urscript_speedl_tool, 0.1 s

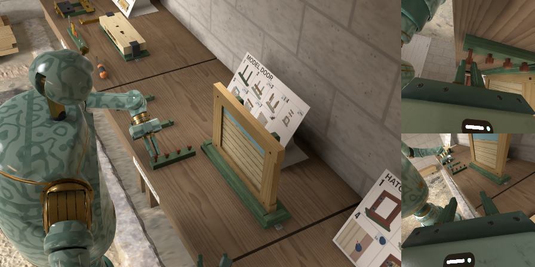R 34 1079 756, -6 34 94, 100 1 6, 54. L -169 1258 1353, 38 64 -67, 87 0 49, 13. Base. Camera 1323, 0 65 76, 100 0 0

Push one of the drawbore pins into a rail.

speedl(in_tool([0.000, 0.000, 0.000, 0.00, 0.00, 0.00]), a=5) # right
rq_move(130) # right
speedl(in_tool([-0.097, 0.000, -0.067, 0.03, 0.09, 0.08]), a=5) # left
rq_move(255) # left
set_base([0.000, 0.000, 0.00])
